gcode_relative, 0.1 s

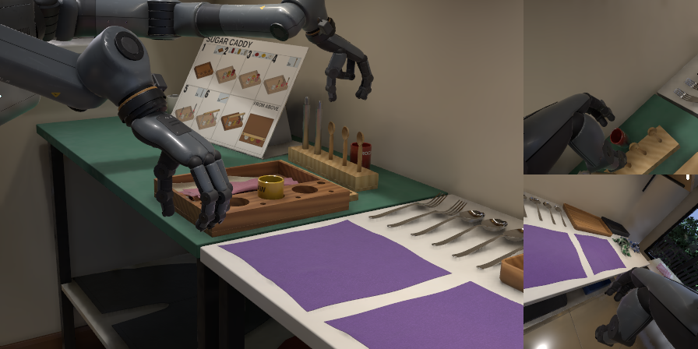R 507 -368 946, 0 -1 -100, 91 -41 1, 55, tips 16 11 124, 27 82 125, 6 83 125, -16 83 121. L 751 277 996, 2 1 -100, -88 -47 -2, 56, tips 17 -10 124, 27 -82 125, 6 -83 125, -13 -40 67. Base. Camera 646 -1252 1264, -5 96 -29, 100 6 2

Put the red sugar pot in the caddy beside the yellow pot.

T1 G91 G1 X0.0 Y0.0 Z0.0 A0.0 B0.0 C0.0 S55.8
T2 G91 G1 X7.9 Y16.3 Z-1.4 A0.0 B-0.1 C1.8 S54.8
